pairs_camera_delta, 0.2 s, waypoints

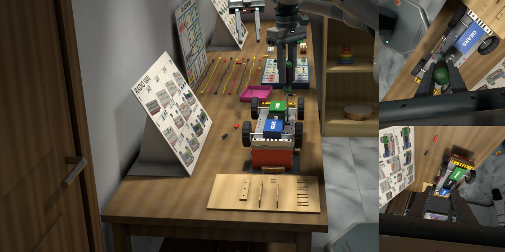R 213 -311 2002, 4 94 -34, 100 -5 -3, 52. L 309 -152 1775, 7 93 36, -82 26 -52, 29. Base. Camera 760, -6 -93 -36

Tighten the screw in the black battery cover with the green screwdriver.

R: position x=+0 y=+0 z=+0 rotation rx=+0.1 ry=+0.0 rz=+0.0 | L: position x=-1 y=+3 z=+1 rotation rx=+2.4 ry=+32.1 rz=+12.5 grip=-10 | base forward=+0 left=+0 turn_left=+0.0
